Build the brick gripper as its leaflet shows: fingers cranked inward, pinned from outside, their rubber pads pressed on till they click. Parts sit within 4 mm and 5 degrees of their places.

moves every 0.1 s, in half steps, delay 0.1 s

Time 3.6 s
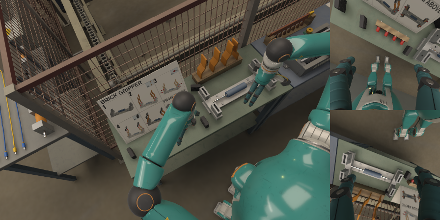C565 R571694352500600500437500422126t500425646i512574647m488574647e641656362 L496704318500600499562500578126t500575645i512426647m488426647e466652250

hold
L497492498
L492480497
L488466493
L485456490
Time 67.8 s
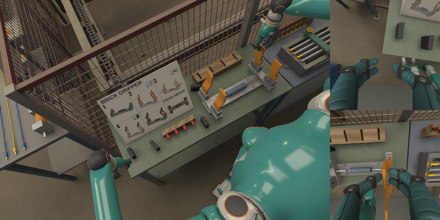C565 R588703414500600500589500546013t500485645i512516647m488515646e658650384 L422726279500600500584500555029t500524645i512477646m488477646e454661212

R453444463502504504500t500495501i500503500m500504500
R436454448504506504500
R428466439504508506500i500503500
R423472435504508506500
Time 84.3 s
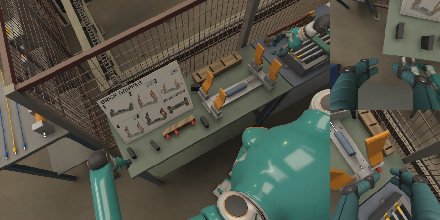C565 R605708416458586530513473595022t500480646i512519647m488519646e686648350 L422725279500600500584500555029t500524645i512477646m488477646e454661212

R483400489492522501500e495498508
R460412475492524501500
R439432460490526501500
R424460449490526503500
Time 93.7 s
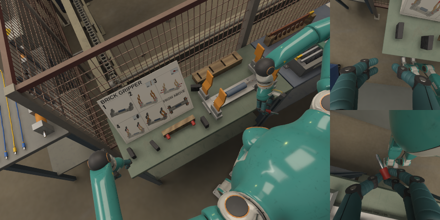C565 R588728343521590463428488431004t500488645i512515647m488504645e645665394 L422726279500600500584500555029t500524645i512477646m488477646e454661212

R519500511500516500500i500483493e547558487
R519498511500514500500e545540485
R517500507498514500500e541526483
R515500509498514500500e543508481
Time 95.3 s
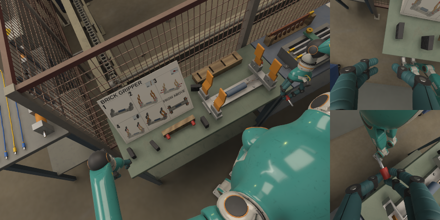C565 R616729360471588463405479523004t500488645i512515647m488504646e668620345 L422726279500600500584500555029t500524645i512477646m488477646e454661212

R550512553502570506500t500518491i500479490m500495498
R542516557502572506500m500496498
R532520562504572506500
R525522566506572504500
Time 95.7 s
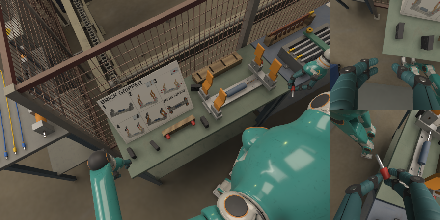C565 R625732373452586486432473569004t500488645i512514646m488503645e672621340 L422726279500600500584500555029t500524645i512477646m488477646e454661212

R519524569508570503500
R517524569508570503500
R508526564508560503500
R496528552506544502500
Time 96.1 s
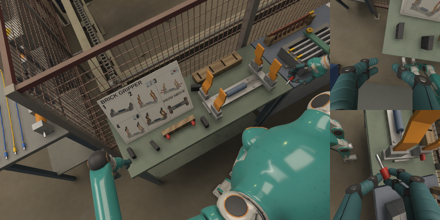C565 R629737389450585517477468592004t500488645i512514646m488503645e675626342 L422726279500600500584500555029t500524645i512477646m488477646e454661212

R485530541504524500500
R480528529502508500500
R483520517t500515493i500480491m500499500
Rt500512494i500482492m500502501
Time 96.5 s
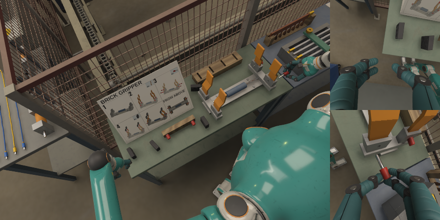C565 R626743397453585526491467594004t500488645i512514646m488503645e676630348 L422726279500600500584500555029t500524645i512477646m488477646e454661212

R498500500
hold
Rm500500501
hold
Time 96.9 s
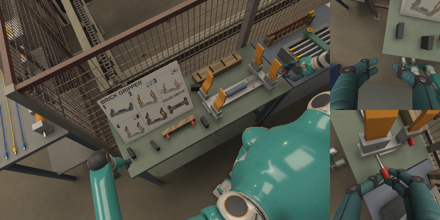C565 R625744398453584526491466594005t500488645i512514646m488504646e676631350 L422726279500600500584500555029t500524645i512477646m488477646e454661212

hold
R498500500500502502500
R496502500
R492504499498502502500
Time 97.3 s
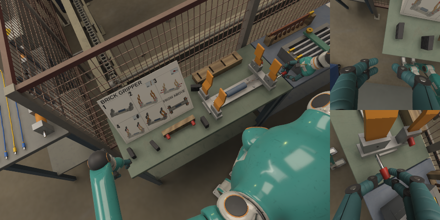C565 R625744398453584526492466594004t500487645i512514646m488504646e677631350 L422726279500600500584500555029t500524645i512477646m488477646e454661212

R490504499498504502500
R490504501498504502500
R490506501498504502500
R490506501498504502500
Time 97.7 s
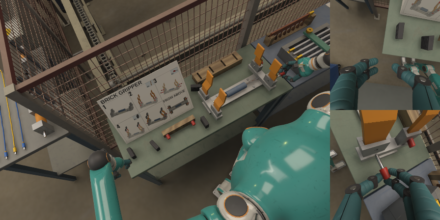C565 R623745398452584526495467594004t500487645i512514646m488504646e677632351 L422726279500600500584500555029t500524645i512477646m488477646e454661212

R490504499
R490502499500502502500
R490500497
R492500497
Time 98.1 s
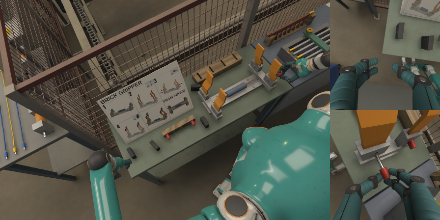C565 R620746398451583527498468595004t500487645i512514646m488504646e677634352 L422726279500600500584500555029t500524645i512477646m488477646e454661212

R492500497
R490500495
R490500495
R490500495
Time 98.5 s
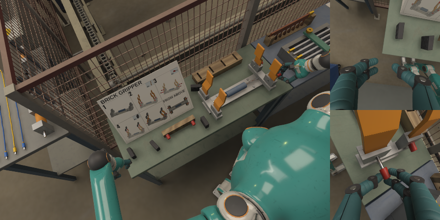C565 R618746397452583527498468595004t500487645i512514646m488504646e677634353 L422726279500600500584500555029t500524645i512477646m488477646e454661212

R492500497
R492500497
R490500495
R490500495
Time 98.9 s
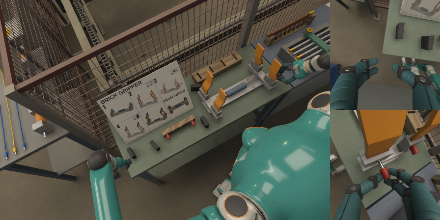C565 R616746396452583527498468595004t500487645i512514646m488504646e677634353 L422726279500600500584500555029t500524645i512477646m488477646e454661212

R490500495
R492500495
R492500495
R490500497
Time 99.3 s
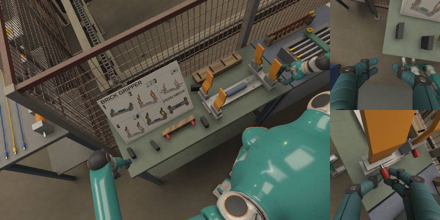C565 R614746394452583527498468595004t500487645i512514646m488504646e676634354 L422726279500600500584500555029t500524645i512477646m488477646e454661212

R490500497
R492500495
R494500496
Rt500514494i500481491m500499499
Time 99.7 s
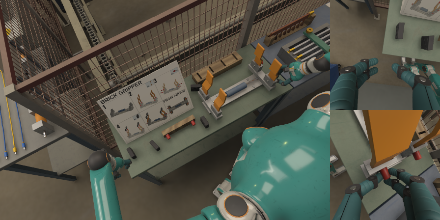C565 R613746394452583527498468595004t500488645i512514646m488504646e676634355 L422726280500600500584500555029t500524645i512477646m488477646e454661212

Rt500516493i500479490m500497498
Rt500517492i500478490m500496498
R500500500500500500500
hold
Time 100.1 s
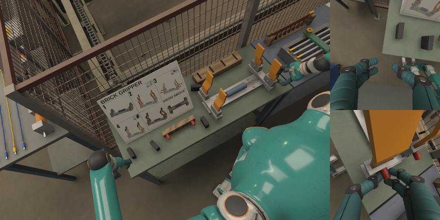C565 R613746394452583527498468595004t500488645i512514646m488504646e676634355 L422726279500600500584500555029t500524645i512477646m488477646e454661212

Rt500517492
hold
R498500500t500516493i500480491m500497499
Rt500507497i500491496m500499499
Rt500499500i500501500m500501500
Rt500498500i500502500m500502500
Rt500497500i500503500m500503500
Rt500496500i500503500m500504500
Rt500494500i500505500m500514501
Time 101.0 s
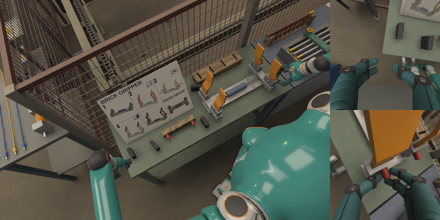C565 R613746394452583527498468595009t500485645i512517647m488505645e676634355 L422726279500600500584500555029t500524645i512477646m488477646e454661212

Ri500504500m500516501
Rt500497500i500501500m500516501
Ri500498500m500506500
Ri500498500m500500501
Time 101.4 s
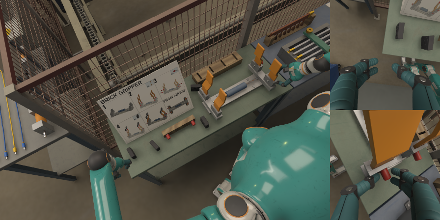C565 R612746394452583527498468595024t500480645i512521647m488522646e676634355 L422726279500600500584500555029t500524645i512477646m488477646e454661212

Rm500497500
hold
hold
R510480495
R517456491500496500500
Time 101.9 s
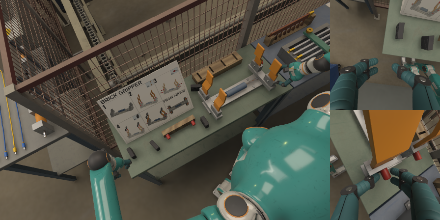C565 R613745394452583527498468595022t500480645i512519647m488519647e676634355 L422726279500600500584500555029t500524645i512477646m488477646e454661212

R516432497498478500500
R509412509496460500500
R497400522494446498500e446440476
R486398529494436496500e465468490
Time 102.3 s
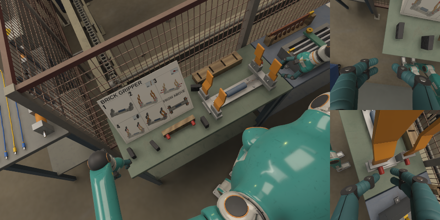C565 R615726395447584512473470591022t500480645i512519647m488519646e666618345 L422726279500600500584500555029t500524645i512477646m488477646e454661212

R482398529494432496500e482490505
R478398526494432496500e507514520
R467408518494430494500e527538538
R455422509493430492500e518548559
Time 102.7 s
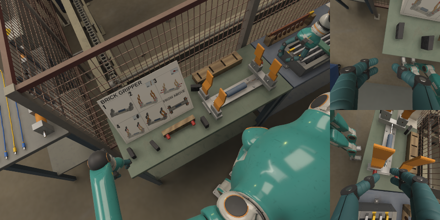C565 R611704399452586482429475566022t500480645i512519647m488519646e666620348 L422725279500600500584500555029t500524645i512477646m488477646e454661212

R435446494496430494500e503552574
R423464481496432494500e506576588
R434480476498446496500e512590585
R452494479498464498500e511598575
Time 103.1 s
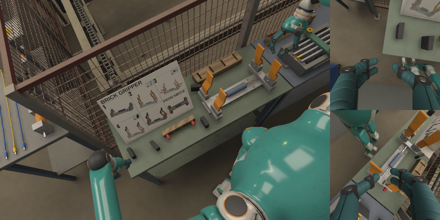C565 R598695396472588461405481526022t500480645i512519647m488519646e667635366 L422726279500600500584500555029t500524645i512477646m488477646e454661212

R460498479498474500500
R461502481498476500500e488642583
R459500483500474498500e463632581
R444500478500466496500
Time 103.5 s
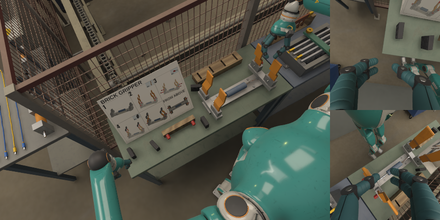C565 R591695392479588457402481509022t500480645i512519647m488519646e667656378 L422726279500600500584500555029t500524645i512477646m488477646e454661212

R430500467500456496500
R415502460500448496500e380550564
R407500456502440496500e367512551
R401500453504436496500e362478537
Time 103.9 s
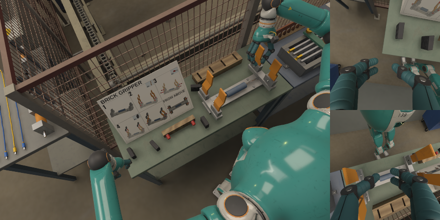C565 R575695385499589454405485474022t500480645i512519647m488519646e647673394 L422726279500600500584500555029t500524645i512477646m488477646e454661212

R398498451506434496500e363454521
R398500449506434498500e364448505
R398498449506436500500e365444491
R400500451506436500500e364444477
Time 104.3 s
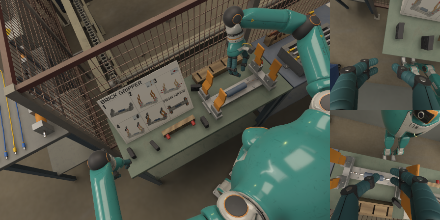C565 R551694373526590466434491426022t500480645i512519647m488519646e608662398 L422725280500600500584500555029t500524645i512477646m488477646e454661212

R402502450506434498500e367448463
R402500448506434500500e372450447
R404510446508434501500e380462438
R408522444508432503500e391468429
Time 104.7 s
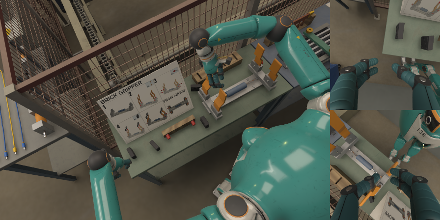C565 R530695362541591488478496402022t500480645i512519647m488519646e579652387 L422725279500600500584500555029t500524645i512477646m488477646e454661212

R410534444506430504500e403468422
R414538444506430506500e414464416
R424554443506432506500e426474419
R428558443507434508500e438478418
